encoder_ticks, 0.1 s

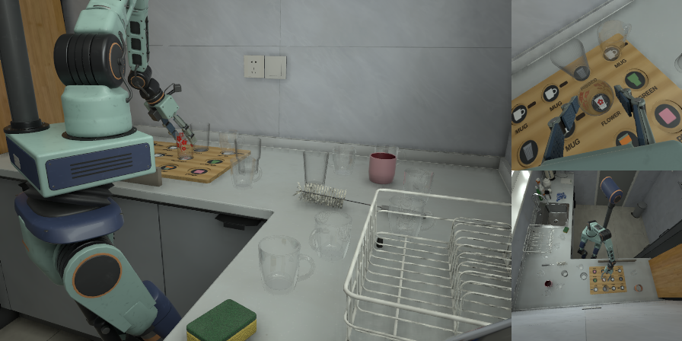R joints -46 49 11 103 90 -31 -56, 474 422 91, 57 9 -82, 15 -99 0, 80. Torso joints 380. Base. Camera -273 -868 447, 61 73 -31, 76 -65 -1
1529,2601,2176,3222,3073,1694,1415,80,380,0,0,2048

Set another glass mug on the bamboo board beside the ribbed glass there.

1533,2585,2182,3228,3093,1690,1393,80,380,0,0,2048
